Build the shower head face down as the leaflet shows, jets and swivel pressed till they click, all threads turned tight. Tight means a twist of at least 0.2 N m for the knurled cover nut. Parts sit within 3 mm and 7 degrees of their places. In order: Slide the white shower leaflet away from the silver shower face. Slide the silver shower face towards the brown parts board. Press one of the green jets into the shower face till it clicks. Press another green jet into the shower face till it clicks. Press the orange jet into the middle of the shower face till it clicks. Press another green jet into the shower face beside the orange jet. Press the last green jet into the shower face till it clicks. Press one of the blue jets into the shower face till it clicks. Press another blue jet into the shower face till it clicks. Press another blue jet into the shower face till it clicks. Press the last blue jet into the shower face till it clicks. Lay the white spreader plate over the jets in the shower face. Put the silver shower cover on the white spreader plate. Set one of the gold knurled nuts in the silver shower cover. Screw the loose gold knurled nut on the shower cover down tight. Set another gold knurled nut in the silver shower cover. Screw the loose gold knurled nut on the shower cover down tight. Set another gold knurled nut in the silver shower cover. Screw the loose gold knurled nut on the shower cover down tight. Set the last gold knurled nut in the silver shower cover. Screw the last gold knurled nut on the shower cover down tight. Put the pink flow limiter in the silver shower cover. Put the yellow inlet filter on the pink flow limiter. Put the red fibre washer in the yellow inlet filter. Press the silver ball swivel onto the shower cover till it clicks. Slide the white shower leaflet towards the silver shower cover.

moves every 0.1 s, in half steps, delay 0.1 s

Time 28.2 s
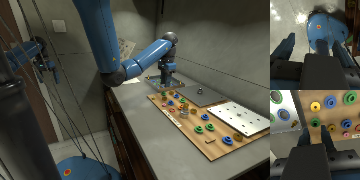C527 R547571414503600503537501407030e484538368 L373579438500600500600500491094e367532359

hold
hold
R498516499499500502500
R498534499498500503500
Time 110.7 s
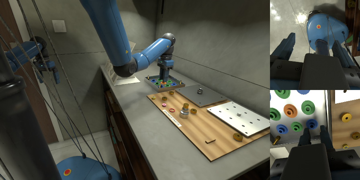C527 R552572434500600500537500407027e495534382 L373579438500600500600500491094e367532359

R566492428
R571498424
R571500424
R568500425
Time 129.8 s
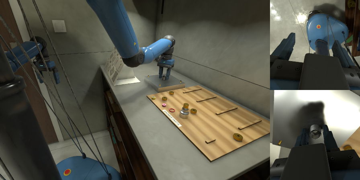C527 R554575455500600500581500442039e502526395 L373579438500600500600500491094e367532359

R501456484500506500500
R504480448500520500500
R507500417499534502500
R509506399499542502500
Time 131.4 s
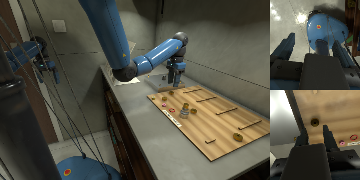C527 R558571416500600500537500407039e494536374 L373579438500600500600500491094e367532359

R500554500
R499554502
R499540502
R500522500
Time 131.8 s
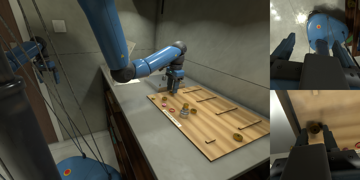C527 R558582416500600500537500407039e492536373 L373579438500600500600500491094e367532359

R500508500
R500502500
hold
hold
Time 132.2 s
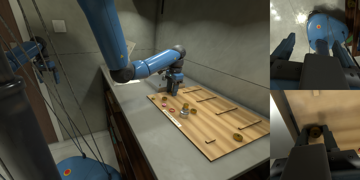C527 R558585416500600500537500407039e492536373 L373579438500600500600500491094e367532359

R500498500500500500461
hold
hold
hold
hold
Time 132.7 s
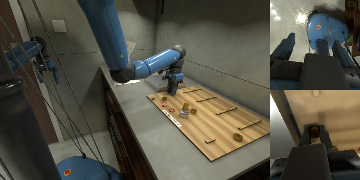C527 R558585416500600500537500407026e492536373 L373579438500600500600500491094e367532359

hold
R500496500
R500484500
R500472500
R500464500
R500456507499496502500
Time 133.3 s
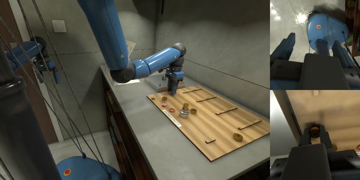C527 R558582416500600500537500407026e492536373 L373579438500600500600500491094e367532359

R505446527499488502500
R506446551500476500500
R509462576500462500500
R511480592500454500500
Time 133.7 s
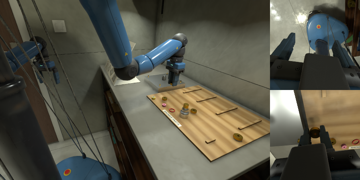C527 R559571422500600500546500411026e497534378 L373579438500600500600500491094e367532359

R512490597500450500500
R512496597500450500500
R512496597503450499500
R512494597503450499500
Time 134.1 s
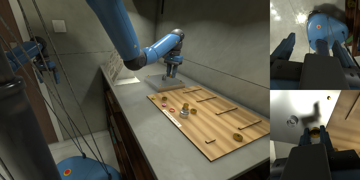C527 R562568443500600499576500434026e505527391 L373579438500600500600500491094e367532359

R511494599500452500500
R509496598500452500500
R511496595503452499500
R511496585503456499500
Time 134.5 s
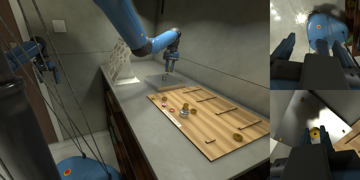C527 R564568465499600499595500467026e512516406 L373579438500600500600500491094e367532359

R507496564501468498500
R506496539501480498500
R504498517
R501498503
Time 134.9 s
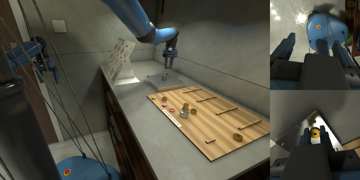C527 R566567480500600499600500493026e516503417 L373579438500600500600500491094e367532359

hold
hold
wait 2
R500500500
hold
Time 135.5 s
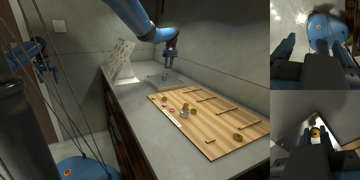C527 R566567480500600500600500493026e517502418 L373579438500600500600500491094e367532359

hold
R501516498
R498532499
R498534499
R500528500
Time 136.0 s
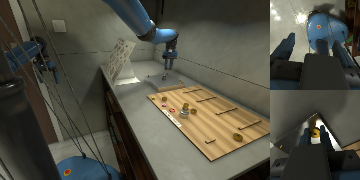C527 R566571480500600500600500493026e517502418 L373579438500600500600500491094e367532359

R500522500
R500516500
R500512500
R500512500
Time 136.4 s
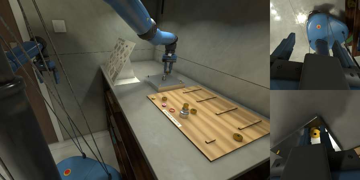C527 R566577480500600500600500493026e518499419 L373579438500600500600500491094e367532359

hold
hold
R500502500500548500500
R500502500500596500500
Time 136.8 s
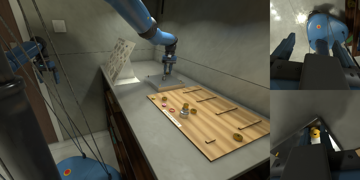C527 R566578480500600500600500493026e518499419 L373579438500600500600500491094e367532359

R500500500500612500500
R500500500500614500500
R500500500500614500500
R501500498500614500500
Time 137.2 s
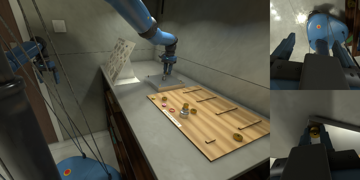C527 R566578480500600500565500424025e518499420 L373579438500600500600500491094e367532359

R501500498500616500500
R500500500500616500500
R500500500500614500500
R500500500500614500500
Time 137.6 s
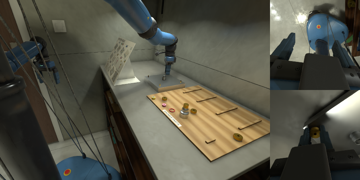C527 R566578480500600500482500402025e518499419 L373579438500600500600500491094e367532359

R501500498500614500500
R501500498500614500500
R501500498500614500500
R500500500500616500500
